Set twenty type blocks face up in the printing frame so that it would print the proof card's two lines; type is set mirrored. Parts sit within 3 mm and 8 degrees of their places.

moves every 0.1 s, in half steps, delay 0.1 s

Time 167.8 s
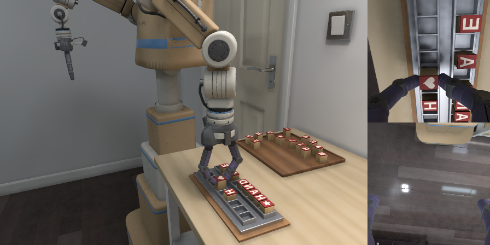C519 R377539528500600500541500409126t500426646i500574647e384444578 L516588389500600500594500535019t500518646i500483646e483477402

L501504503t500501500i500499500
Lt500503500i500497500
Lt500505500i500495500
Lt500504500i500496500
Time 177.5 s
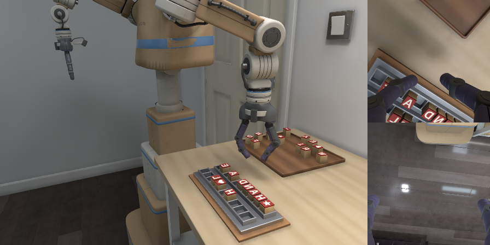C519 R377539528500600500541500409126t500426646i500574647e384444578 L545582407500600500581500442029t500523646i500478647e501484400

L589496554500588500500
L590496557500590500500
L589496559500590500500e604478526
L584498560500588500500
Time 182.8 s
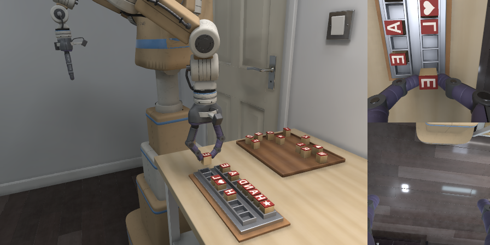C519 R377539528500600500541500409126t500426646i500574647e384444578 L509582410500600500406500466019t500518646i500482646e470476407

hold
hold
L501506503
L501516503
L501522503
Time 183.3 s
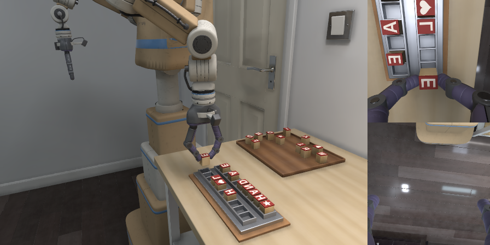C519 R377539528500600500541500409126t500426646i500574647e384444578 L509583410500600500406500466019t500518646i500482646e469477408

L504524502
L504522502
L501518503t500494498i500509497
L501510503t500498499i500503499
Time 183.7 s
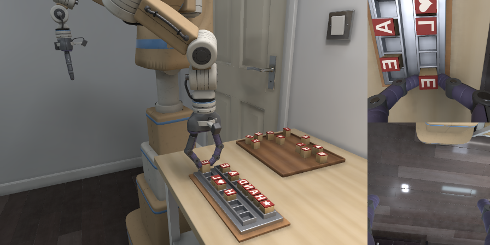C519 R377539528500600500541500409126t500426646i500574647e384444578 L509588410500600500406500466019t500518646i500482646e470481407

L501504503t500501500i500499500
L501500503t500503500i500497500
Lt500505500i500495500
Lt500506500i500495500
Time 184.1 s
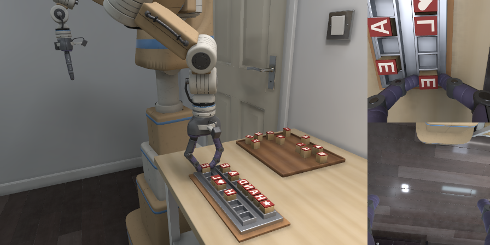C519 R377539528500600500541500409126t500426646i500574647e384444578 L509590410500600499406500466023t500520646i500480647e470483407

Lt500504500
L501496503
L501486503
L501474503
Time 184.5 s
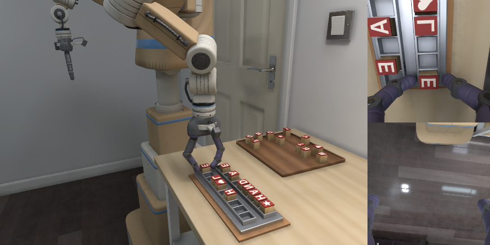C519 R377539528500600500541500409126t500426646i500574647e384444578 L509590410500600499406500466033t500525646i500476647e470483407

L501464503
L504460505500498500500i500501500
L514468512500488500500t500496499i500506498
L527480523502474501500t500501500i500501500
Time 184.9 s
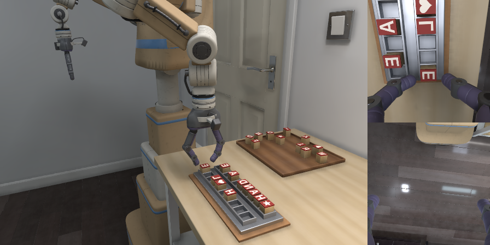C519 R377539528500600500541500409126t500426646i500574647e384444578 L509584410500600499406500465033t500525646i500475647e469478408

L550488539500452500500t500496500i500505499
L567492554500432500500t500501501i500499501
L576494568500422500500t500497499i500504499
L578496576500416500500t500501500i500498501
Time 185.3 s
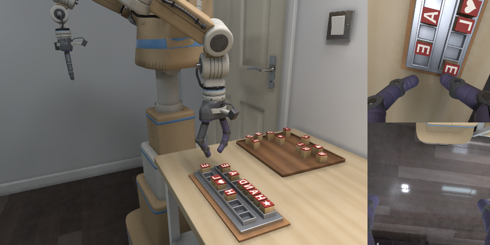C519 R377539528500600500542500409126t500426646i500574647e384444578 L518582417500600500422500437027t500522646i500479646e479478403

L575498578500416500500
L570498578502416501500
L566496583502416501500
L564498586500416500500
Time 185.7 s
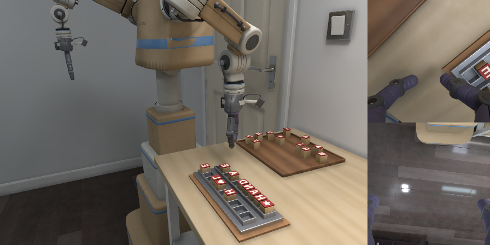C519 R377539528500600500541500409126t500426646i500574647e384444578 L534582433500600500473500404029t500523646i500478647e505482400

L560502589500416500500
L558508590500416500500
L550514591500418500500
L543518587502426501500e605512571
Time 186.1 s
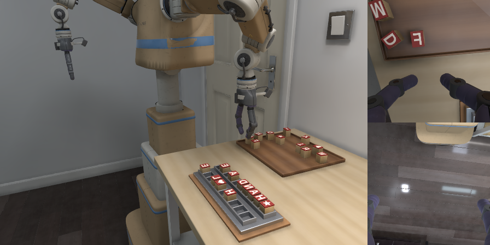C519 R377539528500600500541500409126t500426646i500574647e384444578 L546583451500600499534499406029t500523646i500478647e537483408

L531518567502442501500
L521514547502460501500
L512506524501480498500
hold
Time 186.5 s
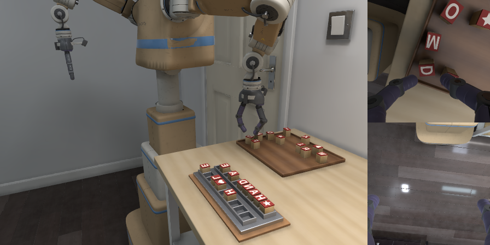C519 R377539528500600500541500409126t500426646i500574647e384445577 L553587465500600500570500429029t500523646i500478647e554485421

hold
L501496503
hold
L501500503
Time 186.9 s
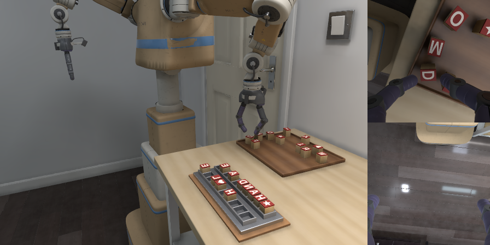C519 R377539528500600500542500409126t500426646i500574647e384445577 L554587465500600500572500431029t500523646i500478647e555486422

L499510502
L499522502
L501526503
L501522503t500496500i500505500
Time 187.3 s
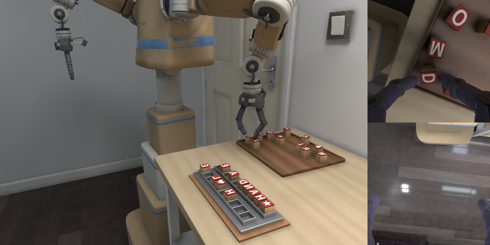C519 R377539528500600500541500409126t500426646i500574647e384444577 L554590465500600500572500431029t500523646i500478647e555487423

L501512503
L501506503t500496500i500505500
Lt500499500i500503499
Lt500494498i500510496
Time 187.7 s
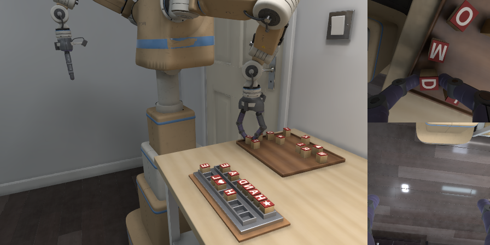C519 R377539528500600500541500409126t500426646i500574647e384444577 L554593466500600500572500431022t500520646i500481647e556489424

Lt500489496i500517493
Lt500488495i500517493
L499496502
L499480502t500489496
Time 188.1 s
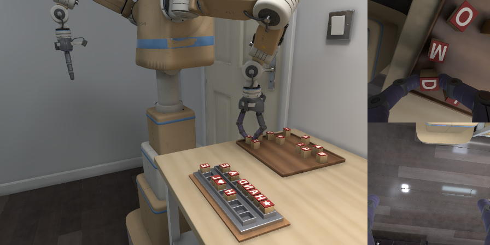C519 R377539528500600500541500409126t500426646i500574647e384445577 L554593466500600500572500431019t500519645i500483646e556489424

L501462503
L503450504t500489496i500517493
L500446500499502502500
L497456487499512502500
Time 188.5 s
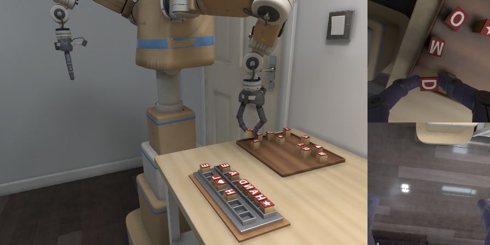C519 R377539528500600500541500409126t500426646i500574647e384445577 L554587466500600500572500431019t500518645i500483646e555486422

L495470470500528500500
L490482445500548500500
L483488424499566502500
L476492410499580502500
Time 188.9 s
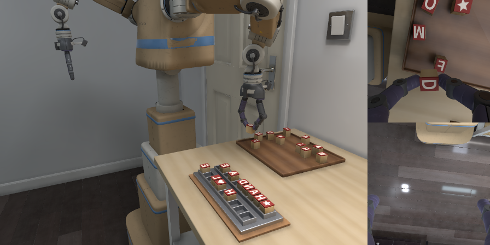C519 R377539528500600500541500409126t500426646i500574647e384445577 L552580457500600501552500414019t500518645i500483646e546483414

L473496408498582499500
L468498408498584499500
L465498410497584501500e379500468
L459498412499586502500e382498480
